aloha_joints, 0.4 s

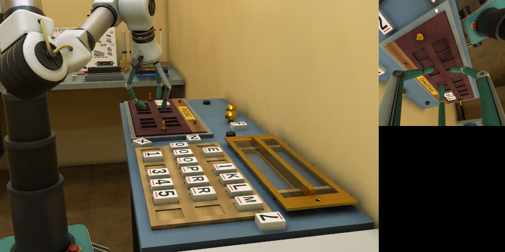R joints -4 40 -34 143 32 -90 -59, 350 -121 72, 21 29 -93, -44 88 18, 53, tips 0 -33 200, 29 16 199, -28 16 199. Torso joints 459. Base. Camera 25 -1263 360, 34 90 -29, 94 -35 0
[-0.064, 0.703, -0.590, 2.495, 0.554, -1.570, -1.038, 0.30, 0.000, -0.033, 0.200, 0.029, 0.016, 0.199, -0.028, 0.016, 0.199, 0.459, 0.000, 0.000, 0.000]

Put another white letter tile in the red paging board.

[-0.212, 0.505, -0.388, 2.517, 0.466, -1.712, -1.194, 0.31, 0.000, -0.033, 0.200, 0.029, 0.017, 0.200, -0.029, 0.017, 0.200, 0.459, 0.000, 0.000, 0.000]
